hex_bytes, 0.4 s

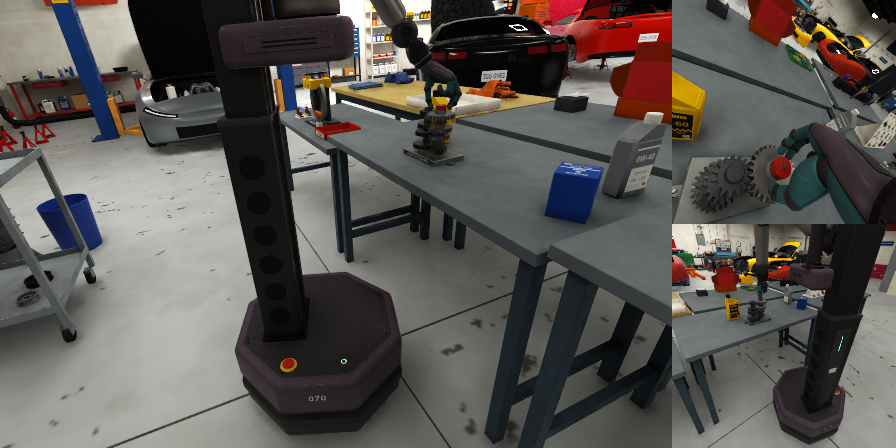R 312 213 1150, 0 100 1, 99 0 -16, 40, tips 15 19 124, 24 74 125, 6 75 125, -10 40 66, -22 39 59. Base. Camera 1059, -3 47 88, 100 7 0

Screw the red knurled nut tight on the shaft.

7F38038008027FA69393E800800800800800800800800800800800800800800800800800800
